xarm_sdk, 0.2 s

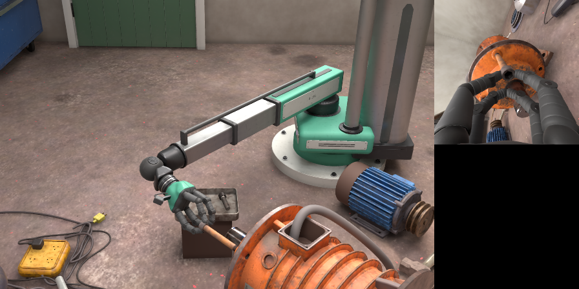R 452 809 280, -71 66 -26, 40 7 -92, 16, tips 17 -13 145, 18 19 147, -18 5 143, -18 -5 143. Camera 349 1907 1184, 6 -86 -51, -100 -6 -1
arm.set_servo_cartesian([452.2, 808.8, 280.0, -105.6, -18.0, 52.0])
arm.set_gripper_position(105)
arm.move_thumb(17.4, -12.6, 145.2)
arm.move_index(18.4, 18.9, 147.1)
arm.move_middle(-18.4, 4.8, 142.9)
arm.move_ring(-18.4, -5.1, 142.8)

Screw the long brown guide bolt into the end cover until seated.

arm.set_servo_cartesian([449.9, 812.6, 285.2, -103.9, 9.2, 44.5])
arm.set_gripper_position(4)
arm.move_thumb(18.5, 11.2, 132.7)
arm.move_index(16.4, -17.1, 127.1)
arm.move_middle(-18.4, -19.9, 127.5)
arm.move_ring(-18.4, 19.2, 127.7)
